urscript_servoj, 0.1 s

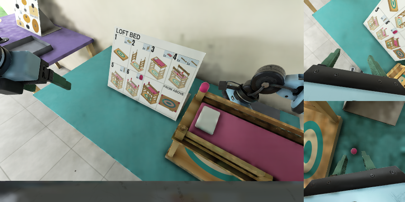R joints 115 64 -99 111 -85 66 -43, 468 -273 61, 1 29 -96, 100 -3 1, 44. L joints 126 66 -71 136 -95 98 72, 430 276 267, 42 3 -91, 7 -100 0, 84. Torso joints 372. Base. Head 0 53. Camera 201 0 505, 60 0 -80, 0 -100 0
servoj([2.0070, 1.1151, -1.7258, 1.9438, -1.4868, 1.1478, -0.7577]) # right
rq_move(153) # right
servoj([2.1928, 1.1506, -1.2478, 2.3787, -1.6600, 1.7099, 1.2640]) # left
rq_move(61) # left
set_torso([0.372])
set_base([0.000, 0.000, 0.0000])
set_head([0.0011, 0.9244])

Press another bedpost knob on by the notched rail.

servoj([1.9946, 1.1080, -1.7290, 1.9401, -1.4979, 1.1355, -0.7538]) # right
set_head([0.0027, 0.9237])
